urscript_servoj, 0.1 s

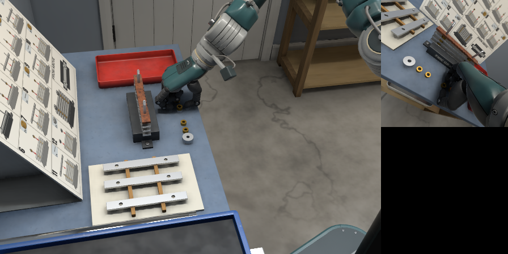R joints 46 116 -72 126 54 -36 62, 350 -467 -2, 0 0 -100, 92 -39 0, 15, tips 17 26 106, 17 68 108, 6 43 74, -10 40 66, -22 39 60. Torso joints 555. Camera 825 211 782, -42 -56 -72, -82 57 5
servoj([0.7977, 2.0193, -1.2609, 2.1991, 0.9419, -0.6210, 1.0748])
rq_move(215)
set_thumb([0.017, 0.026, 0.106])
set_index([0.017, 0.068, 0.108])
set_middle([0.006, 0.043, 0.074])
set_ring([-0.010, 0.040, 0.066])
set_little([-0.022, 0.039, 0.060])
set_torso([0.555])

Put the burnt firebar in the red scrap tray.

servoj([0.7918, 2.0356, -1.2307, 2.2047, 0.9851, -0.6288, 1.0472])
rq_move(216)
set_thumb([0.017, 0.025, 0.106])
set_index([0.017, 0.068, 0.107])
set_little([-0.022, 0.040, 0.060])
